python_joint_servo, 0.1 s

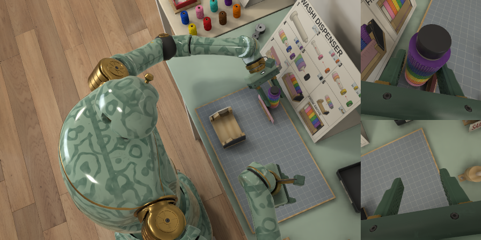R joints 77 58 -55 139 115 -134 -51, 438 -250 210, 46 -8 -88, -17 -99 0, 58. L joints 55 33 -49 80 117 -70 -40, 574 91 61, 15 -81 -56, -98 -18 0, 48. Torso joints 293. Base. Camera 189 -494 1469, 3 42 -91, 92 -36 -13
right.servo_j([1.347, 1.008, -0.963, 2.419, 2.002, -2.340, -0.898])
right.gripper.move(0.058)
left.servo_j([0.959, 0.577, -0.858, 1.394, 2.044, -1.213, -0.694])
left.gripper.move(0.048)
torso.move(0.293)
base.move(0.000, 0.000, 0.000)

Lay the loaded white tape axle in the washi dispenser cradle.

left.gripper.move(0.027)
